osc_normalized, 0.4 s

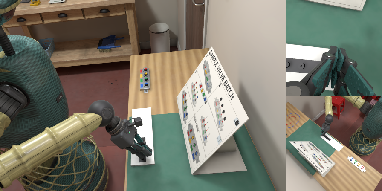R 688 -316 50, 53 0 -85, 0 -100 0, 1. Base. Camera 839 -838 766, -18 75 -64, 98 15 -10

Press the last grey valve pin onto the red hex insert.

[-0.001, 0.001, 0.037, 0.000, 0.000, 0.000, 1.00, 0.000, 0.000, 0.000]
